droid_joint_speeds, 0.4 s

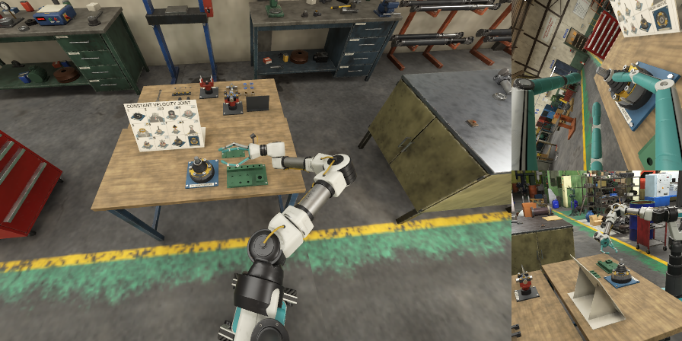R joints 79 126 -116 102 30 49 -137, 370 -658 186, 96 26 -12, -12 -4 -99, 59, tips 0 -36 199, 31 18 199, -31 18 199. Torso joints 317. Base. Head -76 56. Camera 42 -81 990, 14 -54 -83, -97 -24 0

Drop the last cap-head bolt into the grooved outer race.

[-0.04, -0.01, 0.01, 0.01, 0.04, 0.01, -0.03, 0.66, 0.000, 0.000, 0.000, 0.000, 0.000, 0.000, 0.000, 0.000, 0.000, -0.001, 0.000, 0.000, 0.000, 0.00, 0.00]
